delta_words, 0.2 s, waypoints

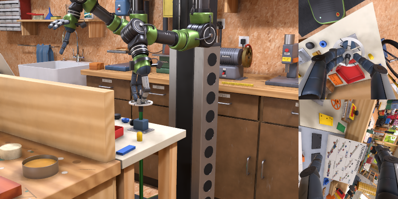R -407 72 1606, -36 61 -70, -6 -77 -64, 126, tips 0 -75 146, 12 74 147, -12 74 147. L -30 259 1233, -2 100 6, 41 6 -91, 20, tips 0 20 145, 12 -17 147, -12 -17 146. Base. Camera 380, 0 21 98, 100 0 0

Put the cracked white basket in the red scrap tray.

R right 0i500500500m500500500 L right 0 close 17t500496500i500505500m500505500 B500500500
